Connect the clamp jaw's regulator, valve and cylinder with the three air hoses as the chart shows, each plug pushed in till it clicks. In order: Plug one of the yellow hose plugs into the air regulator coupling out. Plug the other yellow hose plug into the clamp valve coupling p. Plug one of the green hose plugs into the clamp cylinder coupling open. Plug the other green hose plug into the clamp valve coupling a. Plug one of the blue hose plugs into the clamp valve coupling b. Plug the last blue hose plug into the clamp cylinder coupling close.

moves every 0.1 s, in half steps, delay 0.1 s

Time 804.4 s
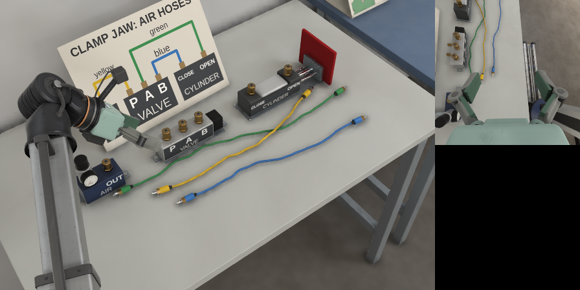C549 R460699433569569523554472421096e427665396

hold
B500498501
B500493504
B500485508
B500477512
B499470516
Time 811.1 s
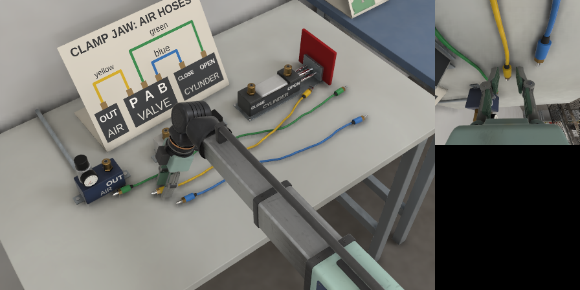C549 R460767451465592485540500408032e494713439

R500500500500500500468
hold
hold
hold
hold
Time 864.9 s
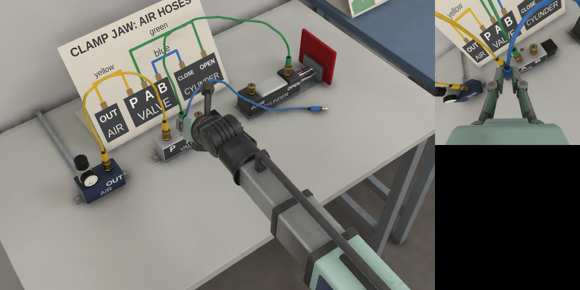C549 R476733473460557571591530527015e513700412

R529514601545490472500
R505518585538492476500
R491518568530496482500
R490514541517498489500
hold
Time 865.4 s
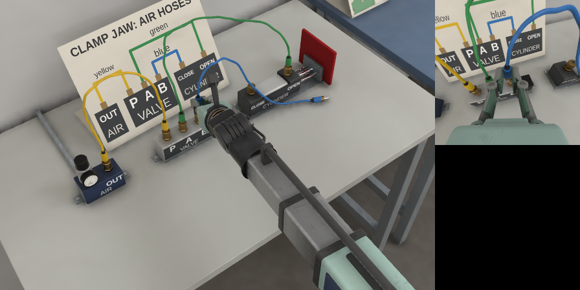C549 R482736492463541583592504539015e516711423

hold
R499500501501500499500
hold
hold
hold
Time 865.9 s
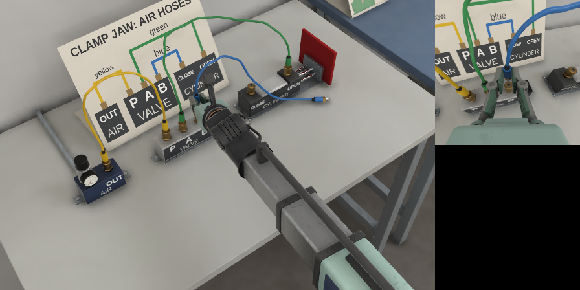C549 R481737495464538585592500539015e514713425

hold
hold
R501508499501500501500
R503518500
R503524500
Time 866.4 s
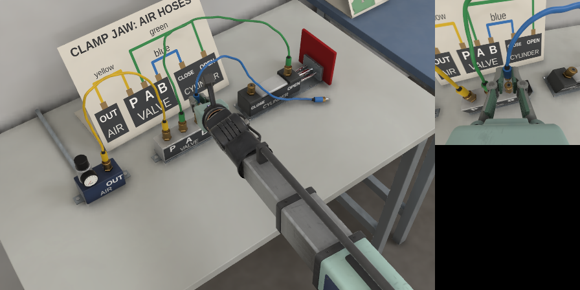C549 R481737495464538585592500539015e514713425

R501528501
R500526500
R500524500
R500524500
R500524500
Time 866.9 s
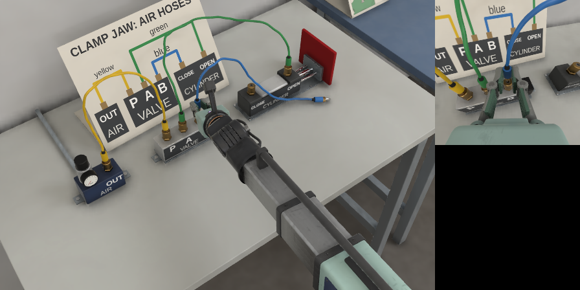C549 R482742495464538585592500539015e514718425

R500526500
R500530500
R500526500
R500528500
hold
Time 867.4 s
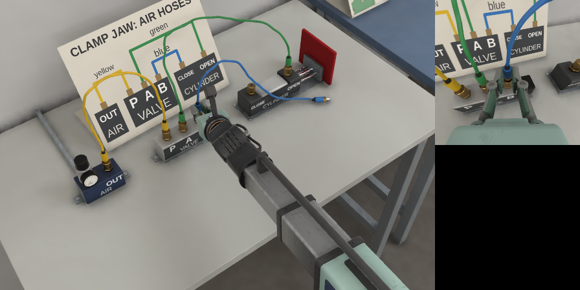C549 R482745495463536586592500540015e515721425

R499524501
R499510501
R499502501
R499498501
hold
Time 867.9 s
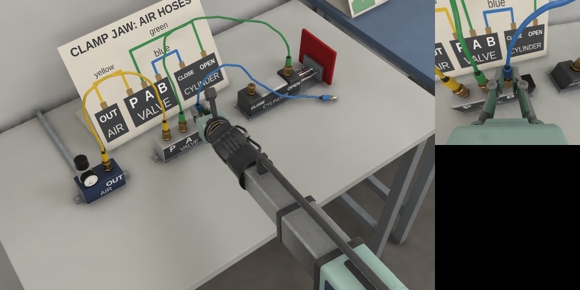C549 R482746495463536586592500540015e515722425

R500496500
hold
hold
hold
R500498500501500501511
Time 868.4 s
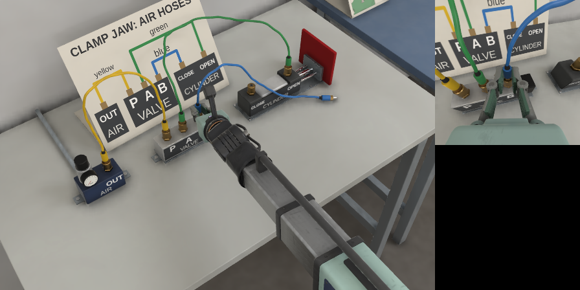C549 R482746495464538585592500539015e514721425

hold
hold
hold
hold
hold
R507492482497500497500
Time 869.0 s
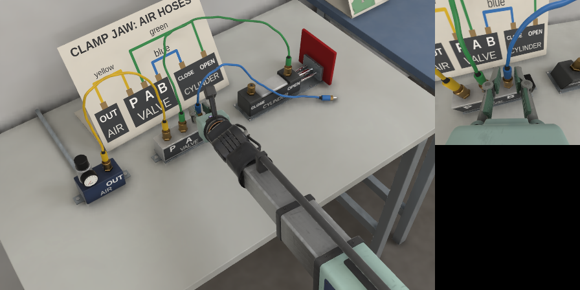C549 R482746495463537585592500539026e514721425

R516484462493500496506
R526472435485500493500
R537468424477502494500
R550472442467516512500
R564480471459532535500
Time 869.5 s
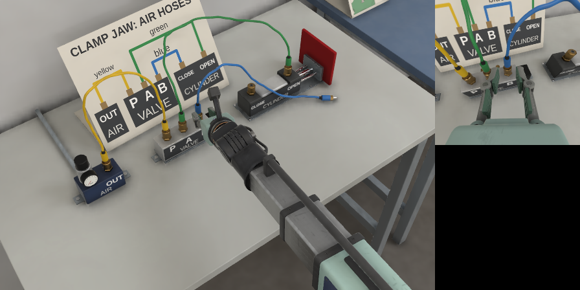C549 R486741485465546582592501538032e517715418

R572488496456546552500
R578490508454554559500
R578490511456558560500
R579490512457560559500
R579490512458562558500
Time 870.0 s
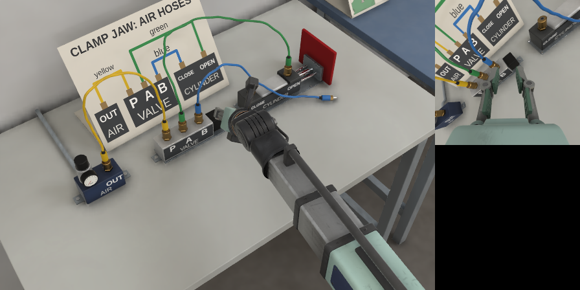C549 R501739484472559576591542501032e526705418

R579492512460564556500
R578492513461568555500
R576492515464570555500
R575494516466572553500
R572496519467572552500
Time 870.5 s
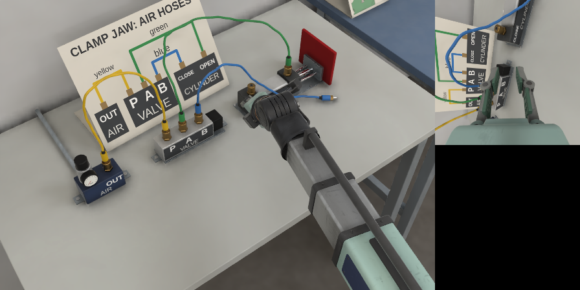C549 R516737487480569569557566451032e536698424

R572500522468574551500
R569504525468576548500
R568506526470578546500
R565506529471580545500
R563508530474582545500
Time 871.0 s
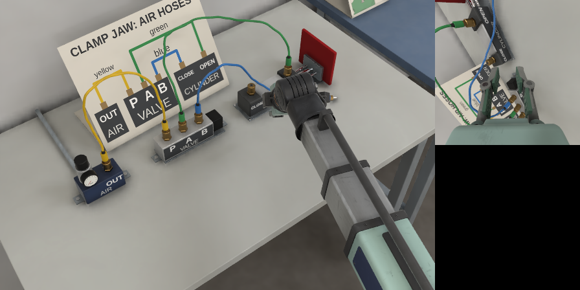C549 R531737492489578561499561421032e544694432

R561510533476582544500
R561514536478584541500
R558516539478584538500
R556520540480586537500
R555520541483588534500
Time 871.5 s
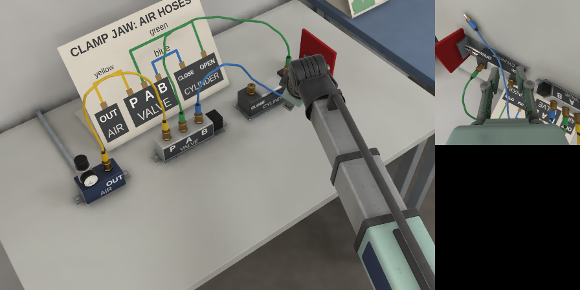C549 R543740499497586552439540431032e550692444

R555520541484590532500
R555520541486590531500
R555520541487590530500
R555520541490590527500
R555520541491592525500
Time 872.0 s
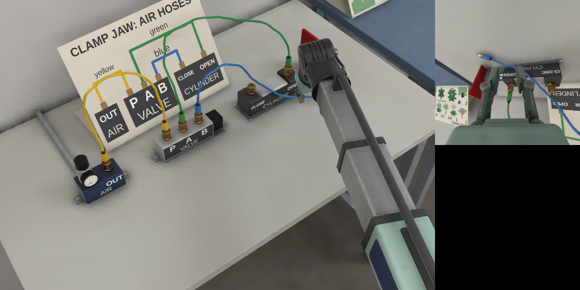C549 R554744507506591541404516479032e555693458

R555520541494592523500
R555520541496594521500
R555520541498594518500
R555520541500594517500
R555520541501594516500
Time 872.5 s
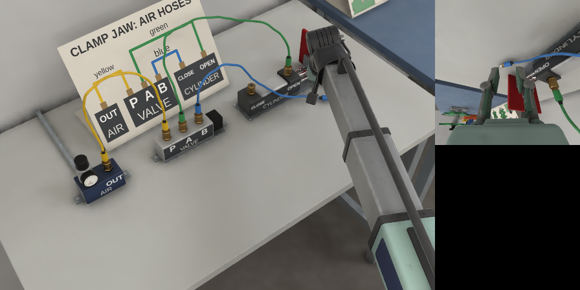C549 R565748515515594530409501541032e559695472

R553522543501594513500
R546522544500596511500
R531528548501596507500
R512534552501594504500
R491536551503584503500
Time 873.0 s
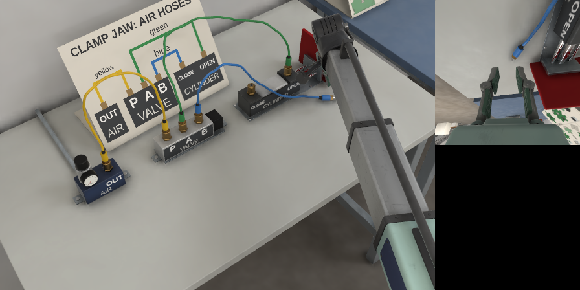C549 R574753524523596518454495589032e564698487

R480534545503570500500
R481524530503546500500
hold
hold
hold
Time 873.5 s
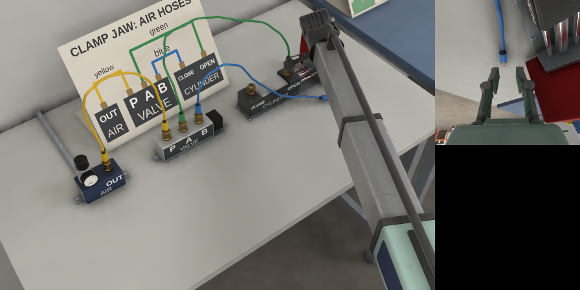C549 R572758531528596509490493599032e559703501

hold
hold
R496520496493500493500
R490538490487500487500
R490548490489500486500
R493544493493500490500
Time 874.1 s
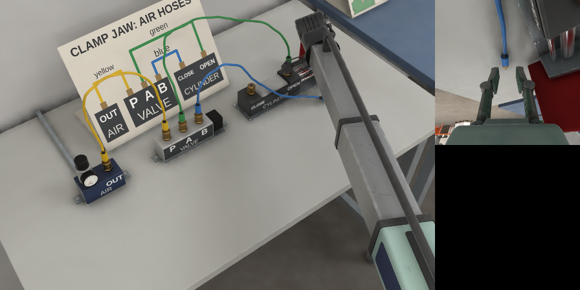C549 R570761530532595506491497600032e557706502

R499534496
R499526499
R500516500499500499500
hold
R500504500
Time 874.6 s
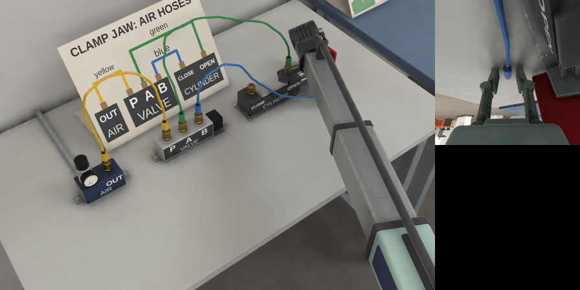C549 R570767530535594504491500600032e554712503

R500502500500500500468
hold
hold
hold
hold
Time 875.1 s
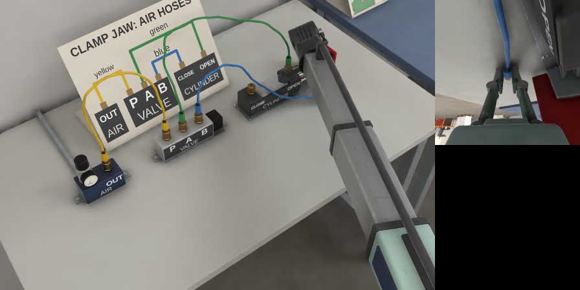C549 R570768530535594504491500600015e554713503

hold
R507484487503502503500
R514466475507504507500
R515442458520510514500
R506426446530516521500
R486422446538522530500
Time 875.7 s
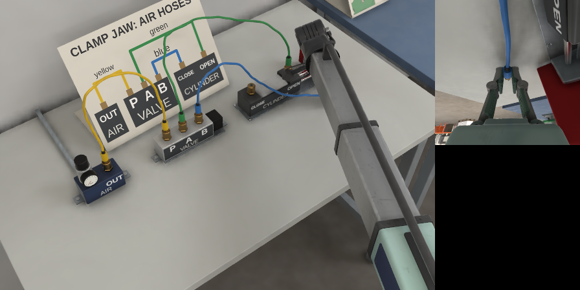C549 R572762526531595508494493600015e557709498

R465426450542526537500
R447430454542528543500
R437432456539530546500
R432432457534532548500
R431434458529532553500
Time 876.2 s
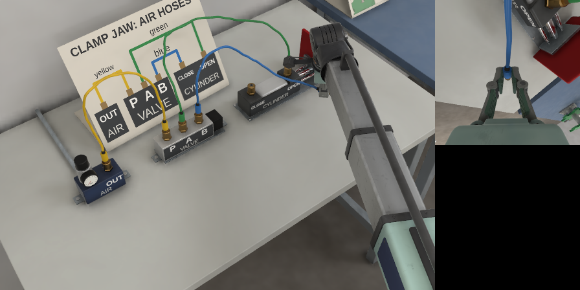C549 R564747516509595531518468593015e562695475

R427440465529530555500
R424444471528528557500
R418454480526528558500
R415464488524526558500
R408472498522524560500
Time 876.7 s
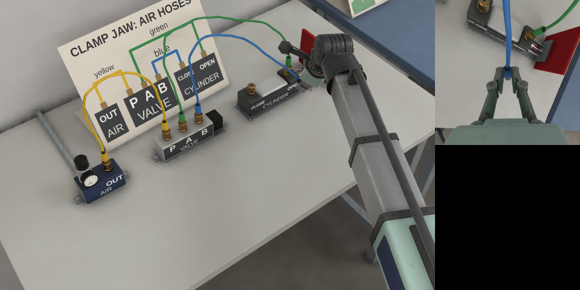C549 R548736509483585550550464579015e562689458

R404480505521522561500
R402486515519522562500
R402494523516520562500
R411502537514516562500
R422510549511512557500
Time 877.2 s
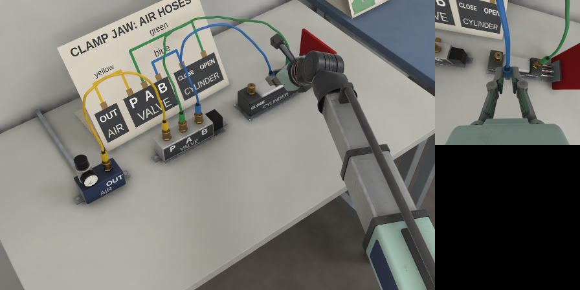C549 R529733512460565564573481565015e557695451

R437514553510510547500
R453516546507506535500
R471512531503504523500
R486506517
hold
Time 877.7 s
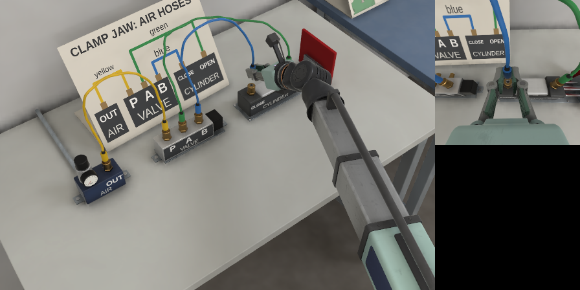C549 R518735520447549570580499561015e553706456

hold
hold
hold
R500510500501500501500
R500520500
R500526500
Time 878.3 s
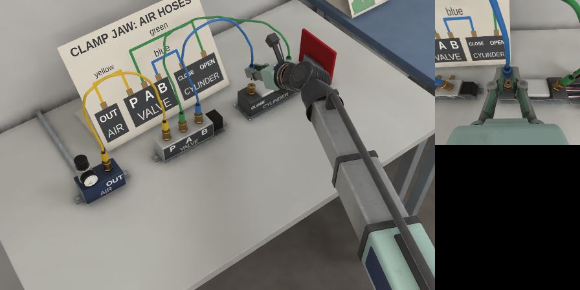C549 R518736521447548570580500560015e553707457

R500526500503500500500
R501526499
R501526499
R500524500500500500500
R500524500
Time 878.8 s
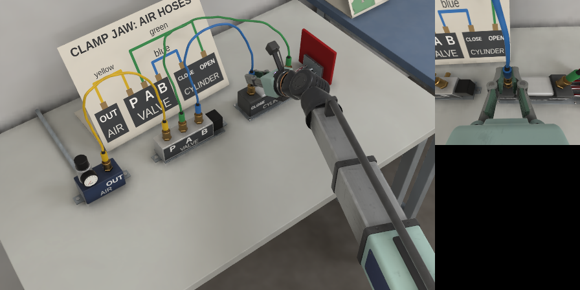C549 R518741521447547570580500560015e553712456

R500524500
R500528500
R500526500
R499528501
R499528501
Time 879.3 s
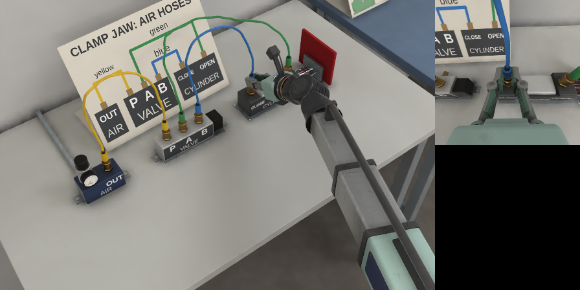C549 R518744521446545571580500560015e553715456

R499524501
R499510501
R499502501
R499500501
R499498501
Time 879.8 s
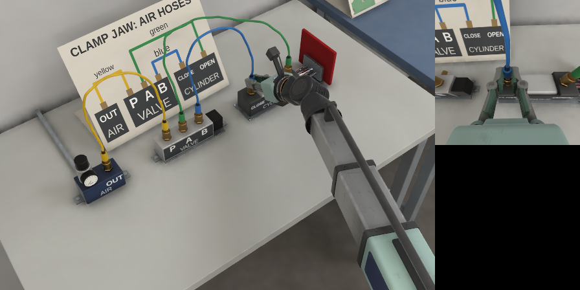C549 R518745521446546571580500560015e553716456

hold
hold
R500498500500500500511
hold
hold
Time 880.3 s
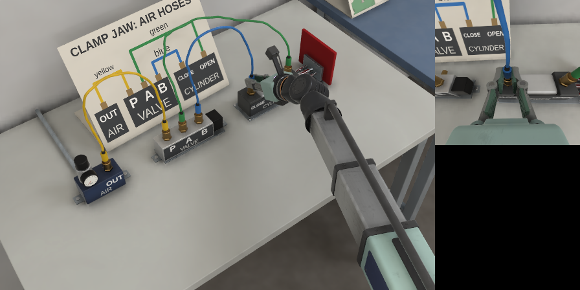C549 R518744521447547570580500560016e553715456

hold
R501498499
R510492485497500497500
R523486469494500494506
R537474449489500491500
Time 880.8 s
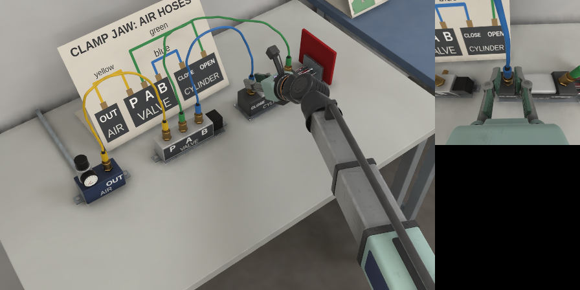C549 R518744520447548570580500560029e553715456

R547466437483500489507
R550456431478500483500
R553450431470500479507
R550444437468500476500
R546446441466500474503
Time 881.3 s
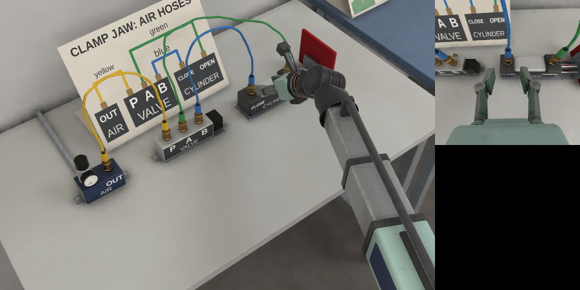C549 R528736507452562562579500561046e559702448

R537452449469500477500
R529460461475500480500
R519474476483500486500
R510486487
hold
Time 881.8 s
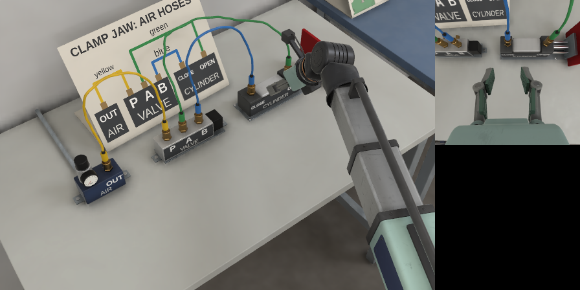C549 R534727499462578550579500561050e560686446

hold
hold
hold
hold
hold
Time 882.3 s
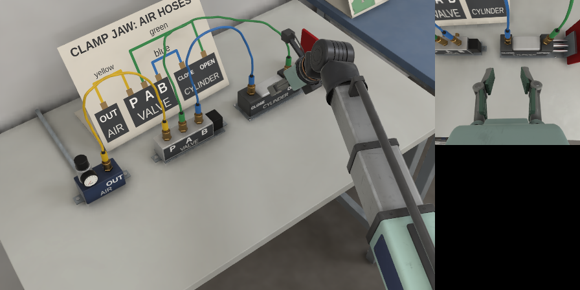C549 R534727498463579549579500561050e560685446

hold
hold
hold
hold
hold
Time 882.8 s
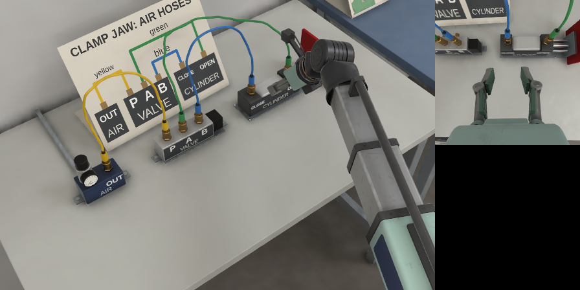C549 R534727498463579549579500561050e560685446

done
